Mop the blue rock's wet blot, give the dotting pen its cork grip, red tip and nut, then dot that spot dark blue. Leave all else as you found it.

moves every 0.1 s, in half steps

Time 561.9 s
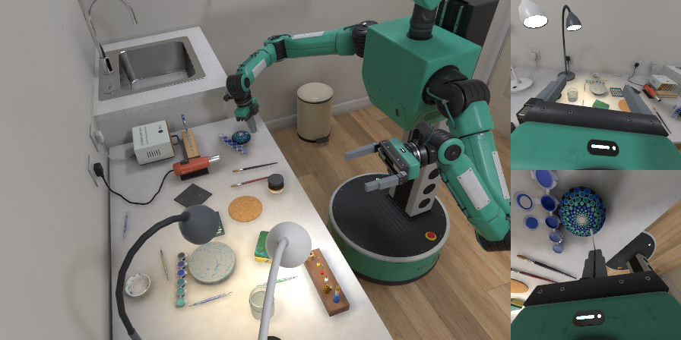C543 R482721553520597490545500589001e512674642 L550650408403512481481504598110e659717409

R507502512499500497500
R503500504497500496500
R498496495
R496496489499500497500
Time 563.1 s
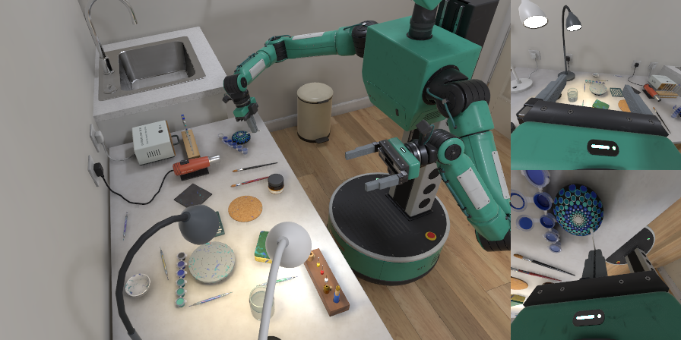C543 R483721553527595487545500589001e512675642 L550649408403512481481504598110e659717409

R496496489499500497500
R499490493
R501484498499500502500
R504484502504500511500
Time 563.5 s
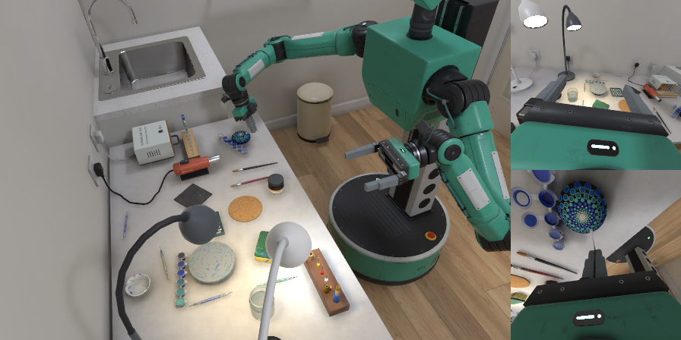C543 R482719551527595486545500589001e512674641 L550650408403512481481504598110e659717409

R506486501510500522500
R509488500515500529500
R511492501518500533500
R511492501517500534500
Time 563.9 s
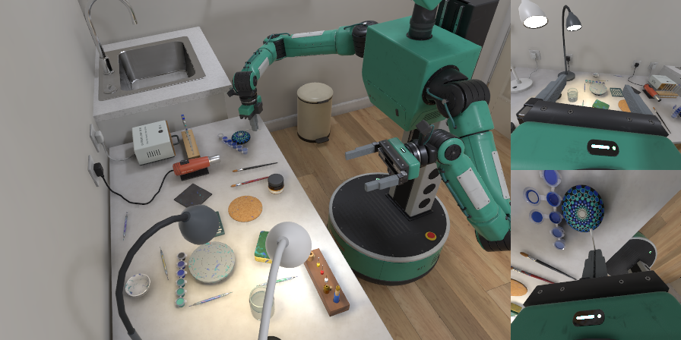C543 R484717551509599496545500589001e511671641 L550649408403512481481504598110e659717409

R511492501517498534500
R511492501517498534500
R509492500517500534500
R506492501513500528500
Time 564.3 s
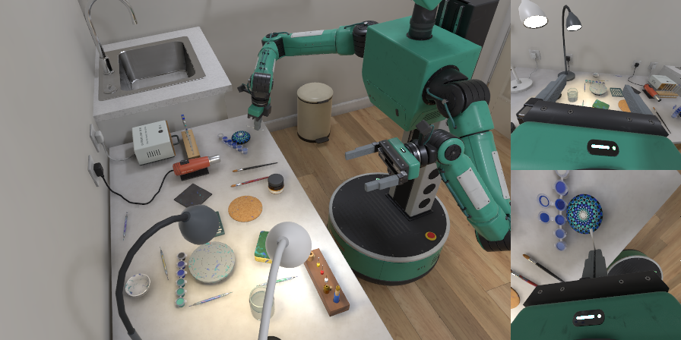C543 R486716551481598509545500589001e509669639 L550650408403512481481504598110e659717409

R506494501509500519500
R504496502505500509500
R504498502503500504500
hold
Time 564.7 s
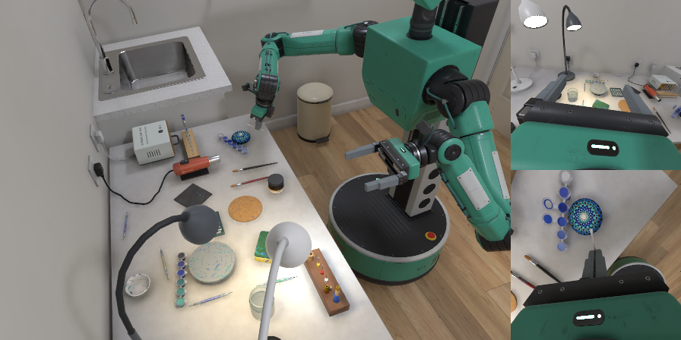C543 R486715551475596513545500589001e509668637 L550650408403512481481504598110e659717409

hold
R469496495497506496500e495492491
R436496486494514493500
R413498479492518489500
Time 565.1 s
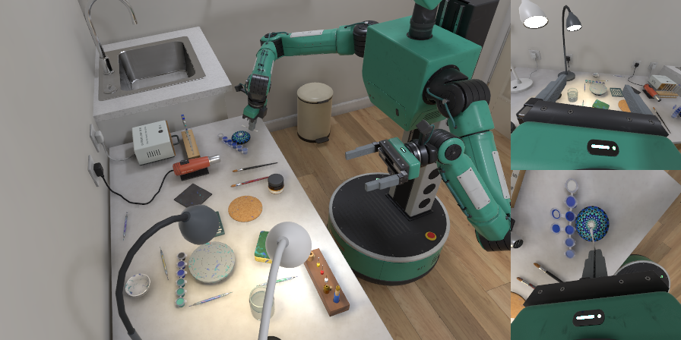C543 R480715550478597512549500587001e508667635 L550649408403512481481504598110e659717409

R405500478491520487500
R400498478490520489500
R400498478490520489500
R401500476490520489500
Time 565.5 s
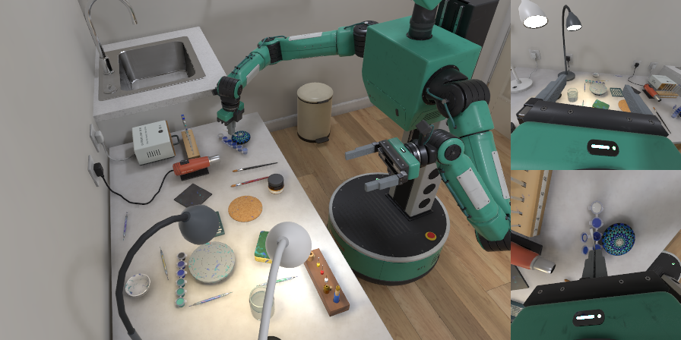C543 R459715545489599508561501579001e505668625 L550650408403512481481504598110e659717409

R403504477492520489500
R414516480493516492500
R431532483494514495500
R456552490495510496500e497512450
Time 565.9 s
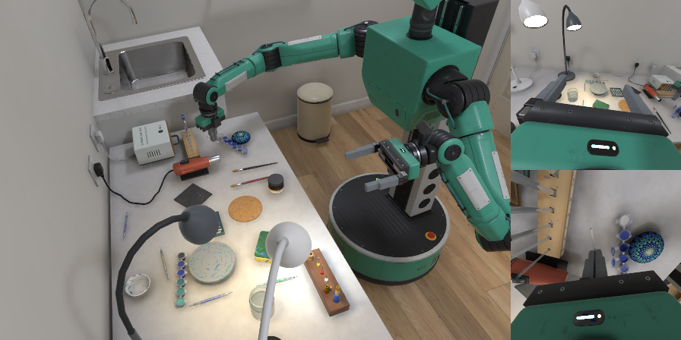C543 R440720540498600503571499570001e503669611 L550650408403512481481504598110e659717409

R474562494496506498500
R487556499
R496542500
R499526502
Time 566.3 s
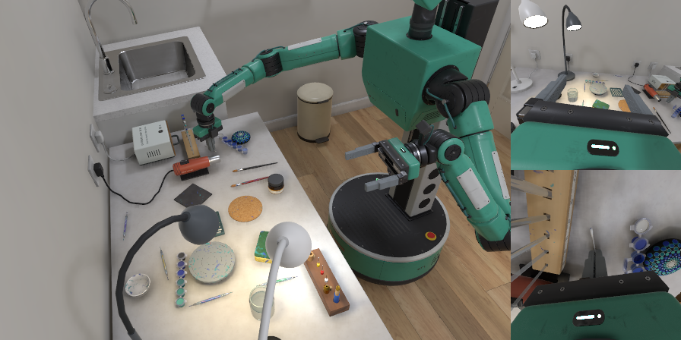C543 R437730540498600502572500569001e503673606 L550650408403512481481504598110e659717409

R502516501
hold
hold
R501498503
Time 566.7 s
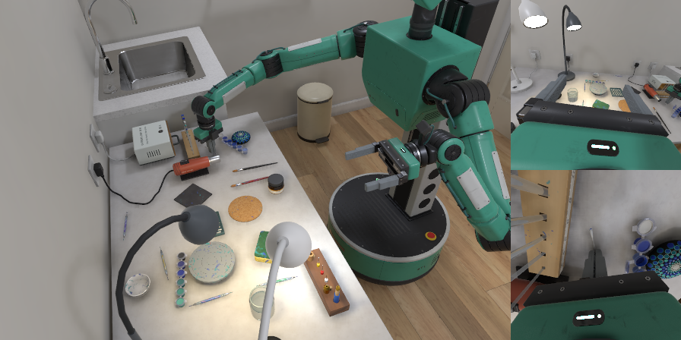C543 R437732539498600502572500569001e503674606 L550650408403512481481504598110e659717409

hold
R501498503500500500519 L502500501500500500460
L496516500503500495460
R502496501 L490538498504498486460
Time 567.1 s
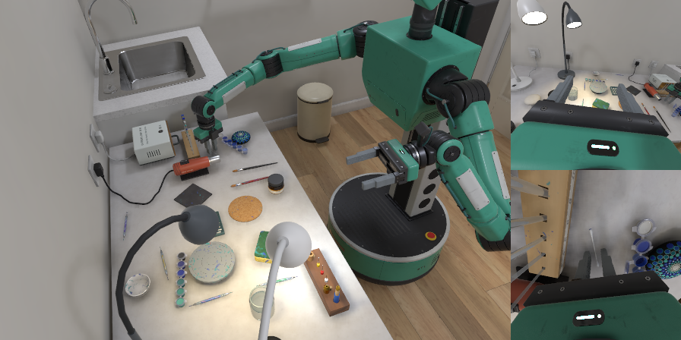C543 R437732540498600502572500569020e503674606 L549652408403515481481504598074e659717409

R504482502 L480566495507496477460
R504464502 L475586493508496468461
R504440502 L473598492510496465500
R505424503 L473598492510496465500
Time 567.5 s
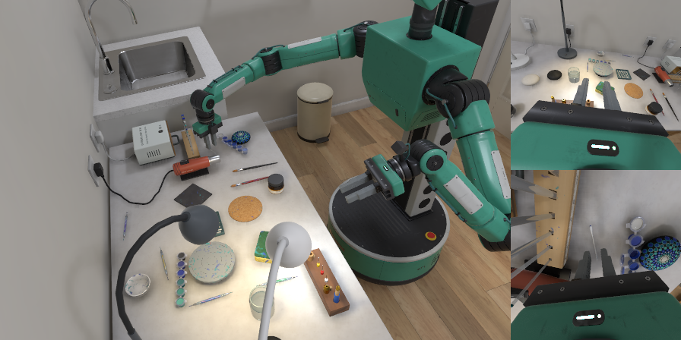C543 R438723540498600502572500569020e503671607 L544670406409537480479502598028e660715408

R510420502501498503500 L473598492512494466500
R516426503502494505514 L473598492512494466500
R532440508504486511500 L475598493510496465500
R544452514506480516500e502480547 L476596491510496465500
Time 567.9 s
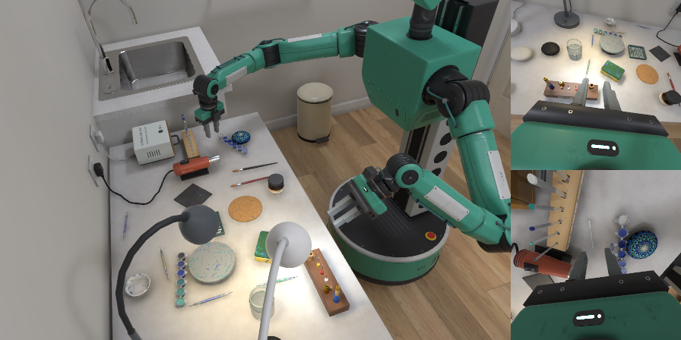C543 R441711540493600504569502573034e502665612 L539689405420557480476501597028e657713405

R555462515506474520500e505482555 L477594493510496465500
R558466514508472521500e507484552 L477592493511496467500
R559466515507470523500e509488551 L480582495507496475500
R561468515507470523500e510488549 L486568496505498485500
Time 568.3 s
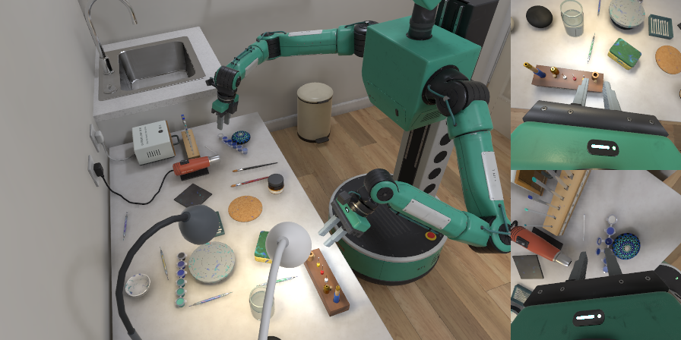C543 R454703543474596506550508586034e504662624 L533710403437575482473500596028e650713405

R562468514507470523500e510484544 L494546499
R562468514509472524500 L497530501501500498500
R560464513509472524500 L500512500
R560466513509470524500
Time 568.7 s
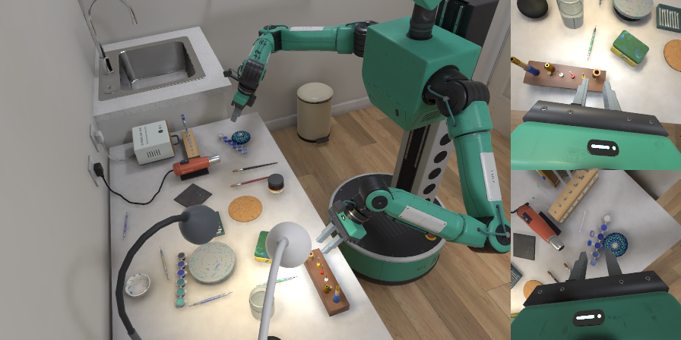C543 R467696546457590504529509595034e506658633 L533716402438577483473500596028e650715406

R561466511509470524500
R561466511507472523500
R560466513508472521500
R560468513510470522500
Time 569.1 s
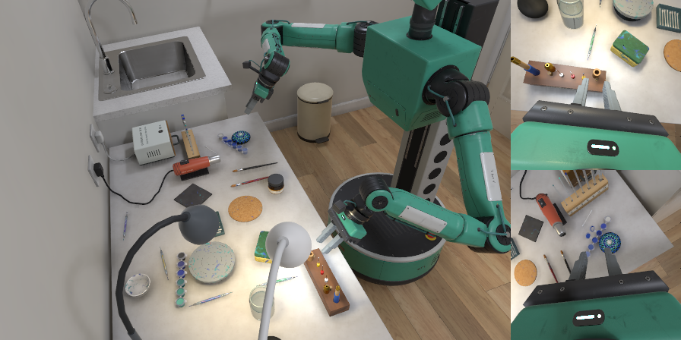C543 R479689548442581499507507600034e509655640 L533716402438577483473500596028e650715406

R561466511509470524500
R560466508507472523500
R549472508507478519500
R535482505505484513500
